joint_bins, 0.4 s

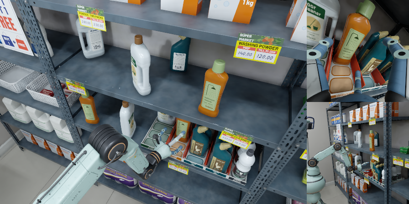R joints 21 51 108 -4 -74 94, 660 -246 139, 96 -29 0, -29 -96 -3, 130, tips 0 -73 147, 64 36 147, -63 36 147. Torso joints 313. Base. Camera -38 -436 1071, 66 30 -69, 41 -91 0

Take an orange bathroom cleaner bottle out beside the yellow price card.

126 131 118 129 135 129 232 128 128 128 128 128 128 128 128 128 128 128 128 128
